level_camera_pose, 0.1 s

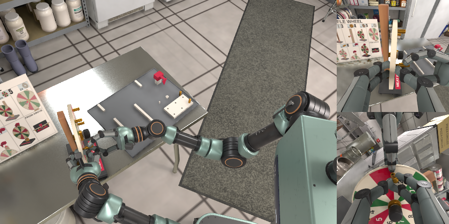R -201 870 457, -93 -5 -36, -14 -87 47, 0, tips 0 -6 143, 12 13 147, -12 -2 143. L -226 855 418, -33 49 81, 92 -1 39, 6, tips 0 11 145, 12 -12 147, -12 -12 147. Base. Camera 1127, 6 81 58, 100 -8 0
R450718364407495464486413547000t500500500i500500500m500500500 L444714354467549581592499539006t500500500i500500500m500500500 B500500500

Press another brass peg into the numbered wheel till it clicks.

R453718365407495464486413547000t500519490i500478491m500492496 L444714355467549581592499538000t500479489i500519492m500520491
